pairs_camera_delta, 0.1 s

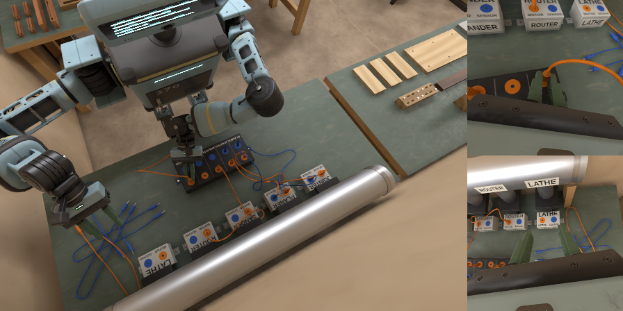R -332 193 613, 35 77 53, -81 54 -24, 46. L -169 86 892, 4 94 33, -100 6 -4, 11. Base. Camera 935, 2 -39 -92

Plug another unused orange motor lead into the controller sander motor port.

R: position x=+0 y=+0 z=+0 | L: position x=+0 y=+2 z=+6 grip=-11
